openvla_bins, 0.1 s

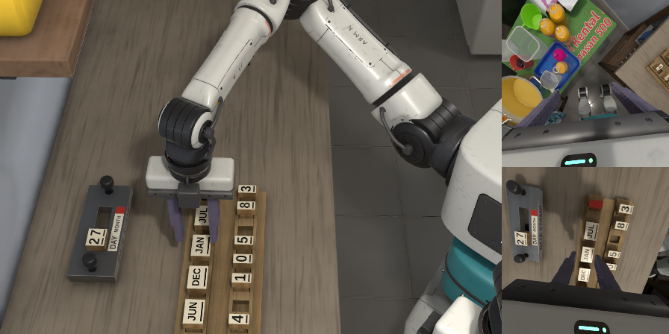R -90 109 1229, 0 66 75, 100 3 -3, 46. L 238 276 797, 2 66 75, -74 -50 45, 128. Base. Camera 1072, -2 -66 -75

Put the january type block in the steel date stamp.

129 128 128 128 128 128 91 128 128 128 128 128 128 255 128 128 128
